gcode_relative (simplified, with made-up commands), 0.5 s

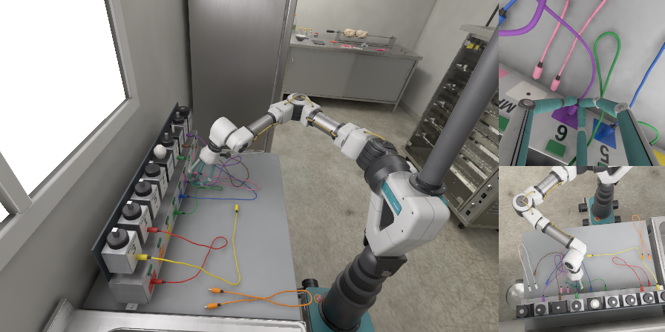R 714 -276 45, 39 2 -92, -2 100 1, 3, tips 0 -16 199, 2 -1 199, -5 3 201. Base. Camera 533 521 781, -4 -79 -61, -100 -2 9

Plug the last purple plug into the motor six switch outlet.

G91 G1 X17.9 Y0.5 Z0.6 A0.0 B0.0 C0.0 S11.0
M100 (thumb) 0.0 4.1 -1.2
M100 (index) -3.5 -1.6 -2.6
M100 (middle) 4.0 -2.2 -2.1
